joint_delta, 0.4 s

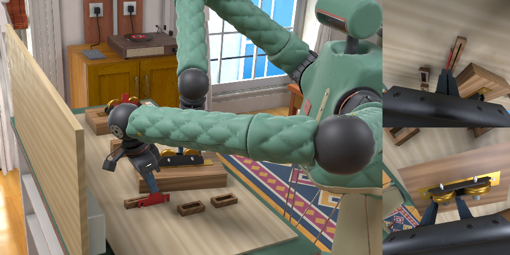R joints 129 6 -117 107 -56 63 -9, 600 175 81, 0 -2 -100, 100 4 0, 42. L joints 119 52 -120 101 122 -91 57, 723 328 63, -33 -9 -94, 27 -96 0, 1. Torso joints 485. Camera 857 1442 740, -18 -89 -41, -98 18 5

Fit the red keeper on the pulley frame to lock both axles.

R509520501512502504494500 L537494511490529461504499
